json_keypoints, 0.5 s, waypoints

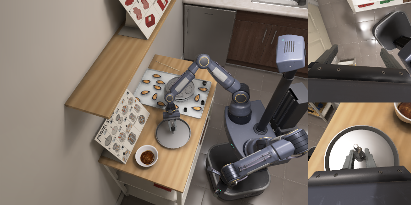R 543 -106 77, 5 64 -76, 100 -7 0, 25. L 377 343 181, 6 -6 -100, -70 -71 0, 110. Base. Camera 664 682 1503, -2 -59 -81, -98 16 -10
{"right": {"points": [536.9, -183.1, 168.8, 520.4, -104.3, 77.0, 565.1, -107.5, 77.2]}, "left": {"points": [369.0, 350.2, 300.5, 331.2, 296.5, 180.8, 422.2, 389.3, 181.1]}, "base": [0.0, 0.0, 0.000]}

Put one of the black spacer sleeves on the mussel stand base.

{"right": {"points": [526.9, -181.0, 118.3, 510.7, -98.5, 26.6, 575.0, -111.9, 26.7]}, "left": {"points": [368.9, 350.2, 300.5, 331.1, 296.6, 180.8, 422.2, 389.4, 181.1]}, "base": [-0.1, 0.2, 0.000]}
